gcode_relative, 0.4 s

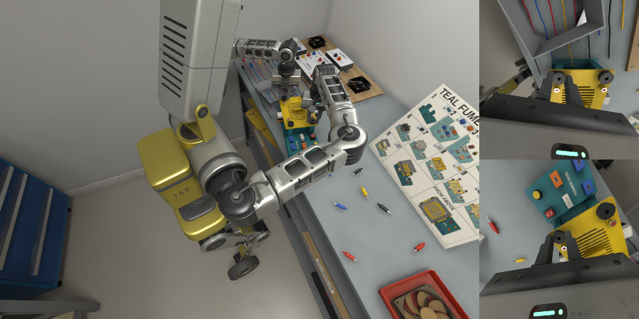R 491 23 955, 0 0 -100, -72 69 0, 24. L 475 200 954, 0 0 -100, 79 -62 0, 23. Base. Camera -1 -421 1640, 18 53 -83, 88 -47 -10

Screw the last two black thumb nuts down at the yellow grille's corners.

T1 G91 G1 X0.0 Y0.0 Z0.0 A0.0 B0.0 C0.0 S0.2
T2 G91 G1 X0.0 Y0.0 Z0.0 A0.0 B0.0 C-17.7 S0.1
